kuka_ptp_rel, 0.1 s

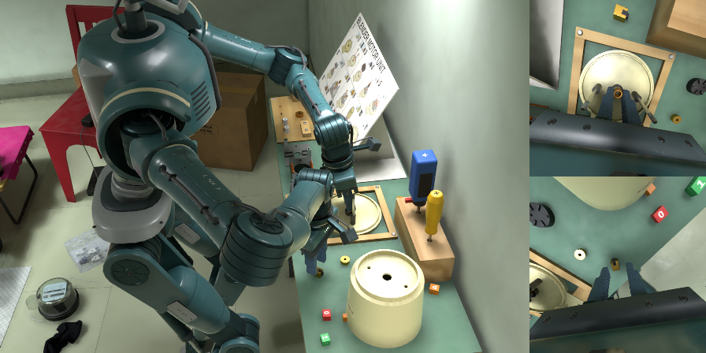R joints 87 62 -116 127 -109 69 -73, 329 -243 844, 0 0 -100, -61 -79 0, 30. L joints 64 3 -85 86 53 -89 81, 433 -71 842, 20 0 -98, -1 -100 0, 15. Torso joints 407. Base. Camera 217 -1039 1734, 2 78 -63, 99 -8 -7

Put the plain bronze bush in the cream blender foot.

L: PTP_REL {A1 -0.09, A2 -0.01, A3 -0.06, A4 -0.09, A5 -0.08, A6 0.11, A7 -0.02}
L: GRIP(0.0)
